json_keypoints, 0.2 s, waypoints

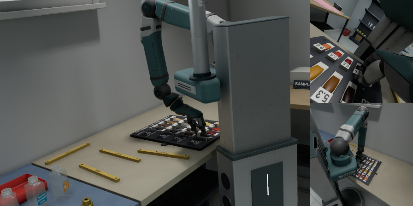R 198 78 33, -8 -20 -98, -86 -47 17, 6, tips 15 33 124, 15 62 125, 6 45 65. Base. Camera -1137 708 582, 92 -31 -26, -34 -93 -11
{"arm": {"points": [207.9, 102.3, 150.2, 208.9, 84.1, 30.9, 186.7, 71.9, 35.3], "thumb": [14.6, 32.5, 123.6], "index": [15.4, 61.7, 124.9], "middle": [6.1, 44.7, 64.6]}, "base": [0.0, 0.0, 0.000]}

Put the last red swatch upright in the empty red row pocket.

{"arm": {"points": [202.9, 110.5, 144.2, 204.4, 85.3, 26.5, 186.8, 76.3, 29.9], "thumb": [15.6, 37.4, 123.0], "index": [16.2, 56.6, 123.7], "middle": [6.1, 44.8, 64.7]}}
